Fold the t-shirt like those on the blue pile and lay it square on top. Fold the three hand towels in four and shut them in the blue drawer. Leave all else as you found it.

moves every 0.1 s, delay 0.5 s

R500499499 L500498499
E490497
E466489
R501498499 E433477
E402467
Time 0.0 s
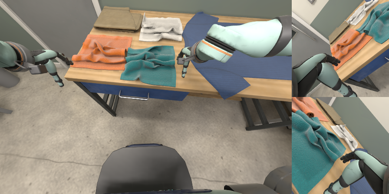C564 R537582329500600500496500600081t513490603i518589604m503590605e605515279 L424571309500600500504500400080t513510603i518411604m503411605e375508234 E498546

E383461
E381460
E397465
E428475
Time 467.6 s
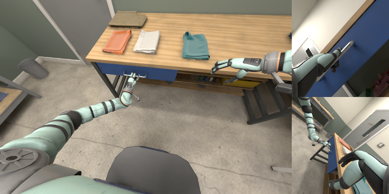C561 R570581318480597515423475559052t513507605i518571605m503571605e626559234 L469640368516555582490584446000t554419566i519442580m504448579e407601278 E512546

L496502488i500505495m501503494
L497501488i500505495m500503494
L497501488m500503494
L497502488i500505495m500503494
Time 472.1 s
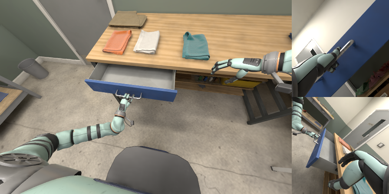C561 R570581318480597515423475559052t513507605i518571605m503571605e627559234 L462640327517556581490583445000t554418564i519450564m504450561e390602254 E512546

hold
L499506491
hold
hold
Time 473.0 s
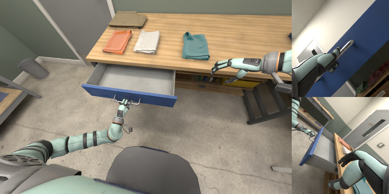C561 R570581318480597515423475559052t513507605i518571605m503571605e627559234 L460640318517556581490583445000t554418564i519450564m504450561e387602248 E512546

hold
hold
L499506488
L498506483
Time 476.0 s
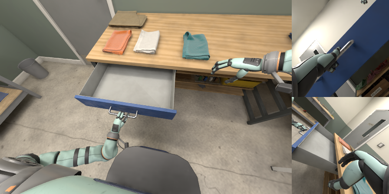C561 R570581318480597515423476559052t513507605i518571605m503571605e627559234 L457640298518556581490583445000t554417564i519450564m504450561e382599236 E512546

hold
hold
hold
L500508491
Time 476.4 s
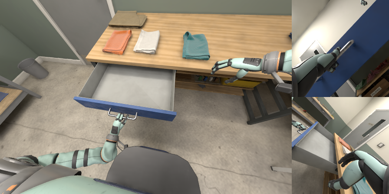C561 R570581318480597515423475559052t513507605i518571605m503571605e627559234 L456640295518556581490583445000t554417564i519450564m504450561e382599235 E512546

L500508490
L500508490
hold
hold
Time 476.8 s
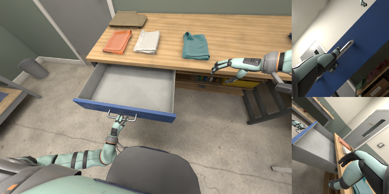C561 R570581318480597515423476559052t513507605i518571605m503571605e627559234 L456640294518556581490583445000t554417564i519450564m504450561e382599234 E512546

hold
L501508494505498502500
L501508494507498503500
hold
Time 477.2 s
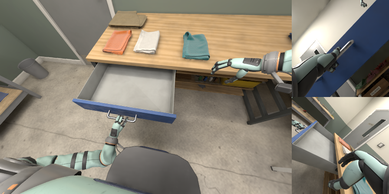C561 R570581318480597515423476559052t513507605i518571605m503571605e627559234 L456640293518556581490583445000t554417564i519450564m504450561e381599233 E512546

Lt501502502
L501508492i500503497m500503497
Li500504502m500504505
L501508491i500503503m500503508
Lt502503503i500504504m500502511
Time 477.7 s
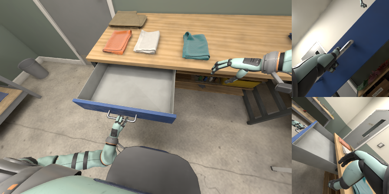C561 R570581318480597515423476559052t513507605i518571605m503571605e627559234 L456640293517554582490584447000t554417563i519450564m504450561e382599233 E512546

L499507492t503504504i500501507m500498513
Lt504504505i500503504m500498510
Lt504505505i501498509m500490515
Lt505506506i501500506m500491512
Lt502506506i503492510m500483513
Lt503507507i503492508m500488507
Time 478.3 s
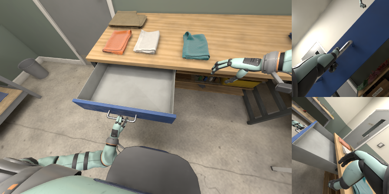C561 R570581318480597515423475559052t513507605i518571605m503571605e626559234 L456640292516554582490584447000t551416562i518449570m504451569e382600233 E512546

Lt503507508i505486508m500491503
Lt505508508i504485505m500494501
Lt505508508i504488503m500497500
L499503500t507510509i502493500
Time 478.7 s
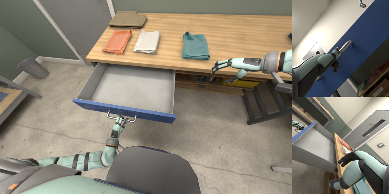C561 R570581318480597515423475559052t513507605i518571605m503571605e627559235 L456641292516554583490584447000t552416563i518445581m504444586e383600232 E512546

Lt507511509i497503498
Lt508511509i496507496
Lt508512509i496508497
Lt509512509
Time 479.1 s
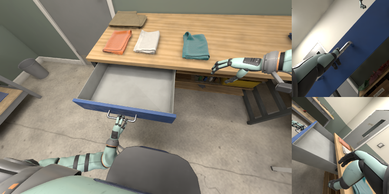C561 R570581318480597515423475559052t513507605i518571605m503571605e627559235 L456641291516552584490585449000t550416564i523430591m504431593e383600232 E512546

Lt510512509
Lt510512509
Lt511513509i499501499
Lt510513509
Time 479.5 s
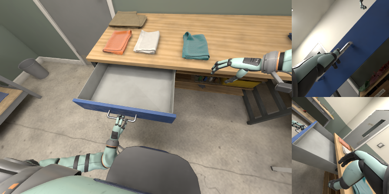C561 R570581319480597515423475559052t513507605i518571605m503571605e626559235 L456641291516552584491586449000t550417566i522428590m504430593e383601232 E512546

Lt509513509
hold
Lt510514509
L499504501t513516509i500501500
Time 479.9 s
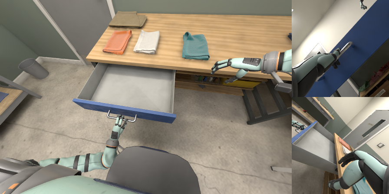C561 R570581319480597515423475559052t513507605i518571605m503571605e626559235 L456641291516551584491586449000t551417566i520432588m504430593e383601232 E512546

L496499502t513515508
L493494502t513515508
L491488502t511513507
L490482502
L488475502t503506504i500499500
L487470502t494492496e484480505
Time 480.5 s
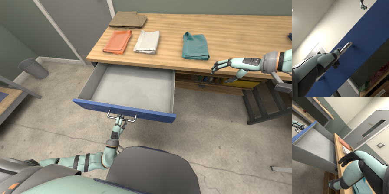C561 R570581319480597515423475559052t513507605i518571605m503571605e627559235 L456641291516551584491586449000t551418566i519432588m504430593e383601232 E512546

L488467504t491488494e484478508
L489465507t491488493e485476508
L492468511499500501500e488478510
L495472517498500501500e491482514
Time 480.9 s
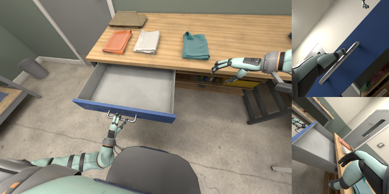C561 R570581318480597515423475559052t513507605i518571605m503571605e627559235 L452635291515552584490585449000t563431573i519433588m504430593e379596232 E512546

L499477523497500501500e495487518
L502482527496500501500e499492520
L504486530496500501500e501496521
L505489532497500501500e503499523
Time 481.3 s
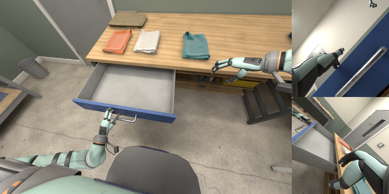C561 R570581318480597515423475559052t513507605i518571605m503571605e627559235 L447621294515552584489585449000t557423569i519432588m504429593e372586234 E512546

L507491533497500501500e505501524
L507491532496500501500e506501523
L507490530494500501500e506498523
L507490528493500501500e506496524
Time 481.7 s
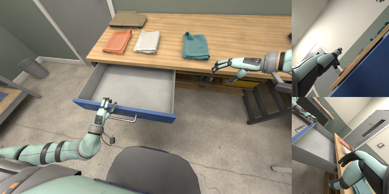C561 R570581318480597515423475559052t513507605i518571605m503571605e627559235 L447611304514557581487582444000t554420567i519432588m504429593e369579242 E512546

L506488526493500501500e506494523
L505487524493499501500e505493522
L505487521492499502500
L505486519492500502500
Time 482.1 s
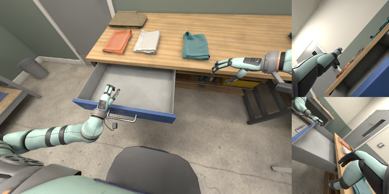C561 R570581318481597515423476559052t513507605i518571605m503571605e627559234 L449608318513562577486579440000t554420567i519432588m504429593e370578251 E512546

L505485518492500501500
L505485517493500501500
L506485517493500502500
L507486517492500502500
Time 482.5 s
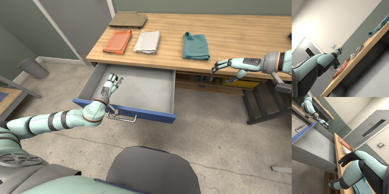C561 R570581318481597515423476559052t513507605i518571605m503571605e627559234 L452604331512570570485571431000t554420567i519432588m504429593e373576262 E512546

L508486517492500501500
L508486517493500501500e511490522
L509487518493500501500
L511488519493500501500
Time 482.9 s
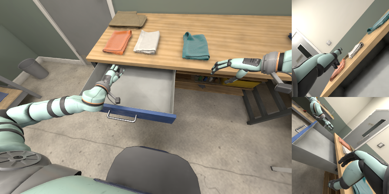C561 R570581318480597515423476559052t513507605i518571605m503571605e627559234 L455598339510578561484562423000t554420567i519432588m504429593e375572270 E512546

L512489519494500501500
L513490520494500501500
L513490520494500501500
L513490520494499501500
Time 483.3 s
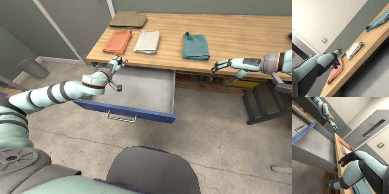C561 R570581318481597515423476559052t513507605i518571605m503571605e627559234 L458593347508585552482552416000t554420567i519432588m504429593e379568279 E512546

L513492518494500501500
L512493516495500501500
L510493514496500501500
L509494512497500501500
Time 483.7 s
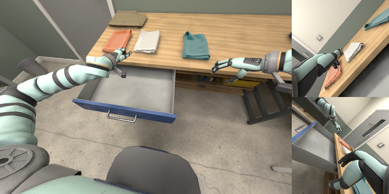C561 R570581318481597515423476559052t513507605i518571605m503571605e627559234 L463588355506590542482543411000t554420567i519432588m504429593e387566288 E512546

L507495510498500500500
L505496507498500500500
L502497503
hold
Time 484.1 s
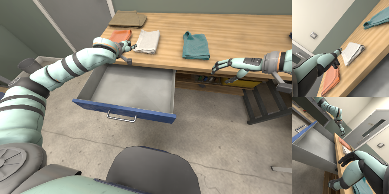C561 R570581318480597515423476559052t513507605i518571605m503571605e627558234 L469585364504594533481534408000t554420567i519432588m504429593e395564296 E512546

hold
Li500500501
Lt506507505i500498506m500499501
Lt510530520i499492514m500495506
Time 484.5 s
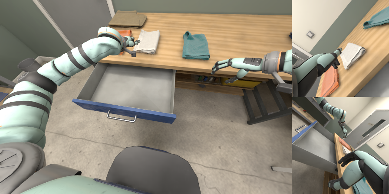C561 R570581318480597515423476559052t513507605i518571605m503571605e627558234 L472584368503596529481529406000t554420567i519432588m504429593e401563300 E512546

Lt496557533i499484515m499488509
Lt465576533i499482510m499484510
Lt452566520m499489506
Lt462543506m500494503
Lt481521498m500497501
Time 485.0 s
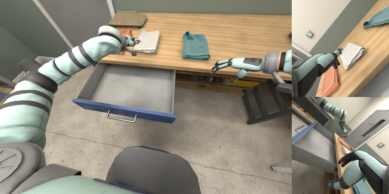C561 R570581318480597515423475559052t513507605i518571605m503571605e627559234 L472584369503596529481529406000t557423569i519431591m504429594e401563300 E512546

Lt492509498
Lt494503499
L500499500
L502498503
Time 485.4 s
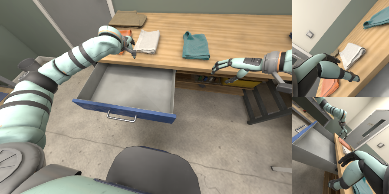C561 R570581318480597515423475559052t513507605i518571605m503571605e627559234 L472584369503596529481529406072t528497606i518411604m503413604e401563300 E512546

L505498507t499499500i500501500m500501500
L508498511499500500500
L509497514t500498501i500502501m500503500
L511497516499500500500e518496510
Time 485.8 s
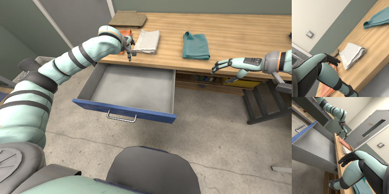C561 R570581318480597515423475559052t513507605i518571605m503571605e627559234 L472584369503596529481529406080t514510603i518411604m503411605e401563300 E512546

L512498517498500500500t500497501i500503501m500503500
L512498517t500494501i500505501m500501500
L512498517499500500500t500485503i499510502m500503501
L511499516499500500500t500498500i500502500m500501500
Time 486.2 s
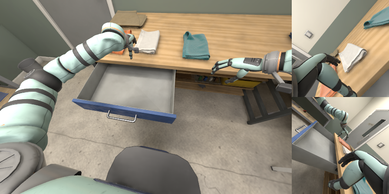C561 R570581318480597515423476559052t513507605i518571605m503571605e627559234 L475584373503596528481528406080t513509604i518412604m503412605e404563302 E512546

L510500516499500500500t500490501i500506501m500506500
L509502515499500499500t500505499i500498499m500501500
L509503514499500499500t500498500i500501500m500502500
L508504513499500500500t500485500i500509500m500505500
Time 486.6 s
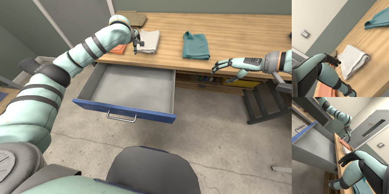C561 R570581318480597515423476559052t513507605i518571605m503571605e627558234 L481583381503597525481525405077t513505605i518416606m503414605e412562306 E512546

L507505512499500500500t500500499i500501499m500504500
L505507511499500500500t500502500i500499500m500501500
L504509510498500500500t500495499i500504500m500505500
L504511507t500504499i500500499m500502500
